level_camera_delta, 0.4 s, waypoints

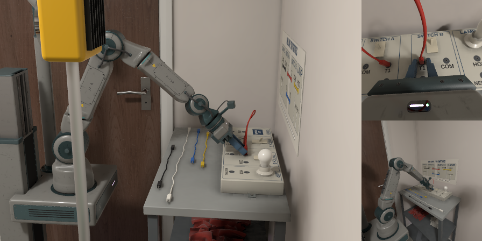R 214 557 1499, 72 69 -8, -11 0 -99, 24. Base. Camera 1482, 0 29 96, 100 0 0

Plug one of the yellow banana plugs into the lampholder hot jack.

R446450506498462540500 B500500500
